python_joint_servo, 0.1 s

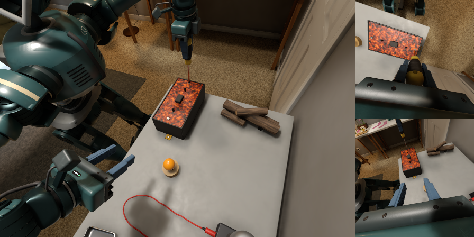R joints 70 93 -56 112 -38 71 -57, 379 -298 261, 22 79 -57, 96 -28 -1, 46. L joints 109 30 -87 92 -73 102 -125, 456 114 249, 0 0 -100, 15 99 0, 33. Torso joints 305. Base. Camera 587 -409 628, -22 52 -82, 97 23 -11
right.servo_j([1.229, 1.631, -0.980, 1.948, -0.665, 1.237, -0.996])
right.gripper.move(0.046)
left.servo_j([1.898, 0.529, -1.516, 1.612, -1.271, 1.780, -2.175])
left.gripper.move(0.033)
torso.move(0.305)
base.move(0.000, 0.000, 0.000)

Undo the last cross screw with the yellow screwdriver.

right.servo_j([1.230, 1.630, -0.979, 1.947, -0.665, 1.239, -0.995])
left.servo_j([1.941, 0.535, -1.577, 1.613, -1.236, 1.740, -1.709])
left.gripper.move(0.000)
